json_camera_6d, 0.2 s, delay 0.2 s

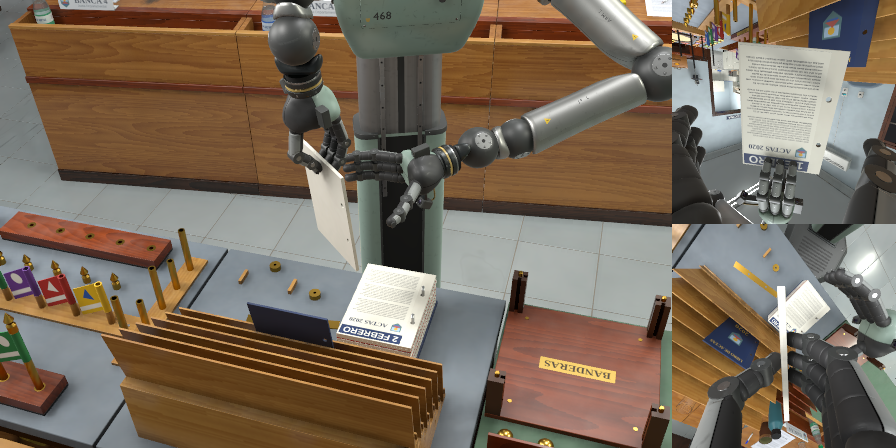R -25 -104 1297, 16 74 65, 84 -45 30, 1, tips 0 -10 143, 23 10 147, 0 9 146, -23 8 147. L 55 -54 1382, -90 38 -21, 40 56 -73, 126, tips 0 93 134, 23 -91 136, 0 -91 136, -23 -91 135. Base. Camera 1165, -6 -78 -62
{"right": {"position": [-0.025, -0.104, 1.297], "rotation": [-0.520, -0.496, 0.695, 0.838, -0.453, 0.303], "gripper": 0.001, "thumb": [0.000, -0.010, 0.143], "index": [0.023, 0.010, 0.147], "middle": [0.000, 0.009, 0.146], "ring": [-0.023, 0.008, 0.147]}, "left": {"position": [0.055, -0.054, 1.382], "rotation": [0.162, 0.740, 0.653, 0.401, 0.555, -0.729], "gripper": 0.126, "thumb": [0.000, 0.093, 0.134], "index": [0.023, -0.091, 0.136], "middle": [0.000, -0.091, 0.136], "ring": [-0.023, -0.091, 0.135]}, "base": [0.000, 0.000, 0.000]}

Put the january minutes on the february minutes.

{"right": {"position": [0.008, -0.109, 1.312], "rotation": [-0.448, -0.532, 0.718, 0.871, -0.441, 0.217], "gripper": 0.000, "thumb": [0.000, 0.003, 0.138], "index": [0.023, -0.001, 0.142], "middle": [0.000, 0.000, 0.143], "ring": [-0.023, -0.004, 0.141]}, "left": {"position": [0.055, -0.054, 1.381], "rotation": [0.163, 0.739, 0.653, 0.401, 0.555, -0.729], "gripper": 0.126, "thumb": [0.000, 0.093, 0.133], "index": [0.023, -0.091, 0.136], "middle": [0.000, -0.090, 0.137], "ring": [-0.023, -0.090, 0.136]}, "base": [0.000, 0.000, 0.000]}
